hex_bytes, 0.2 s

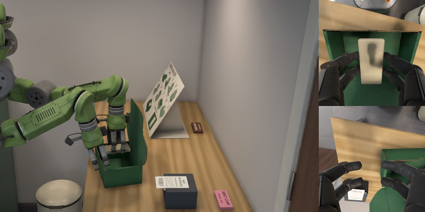R -177 727 1252, 25 97 8, -30 0 95, 34, tips 18 -25 130, 18 25 131, -18 25 130, -18 -25 131. L -140 748 1420, 0 100 0, -29 0 96, 42, tips 19 28 146, 18 -31 146, -18 -30 146, -18 29 146. Base. Camera 861, 2 37 93, 100 -4 0

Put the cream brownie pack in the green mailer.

800800800800800800BAE80080080080080080080080080080080080080180480080F7F6802C84800800800800800800800800800800800800800800800
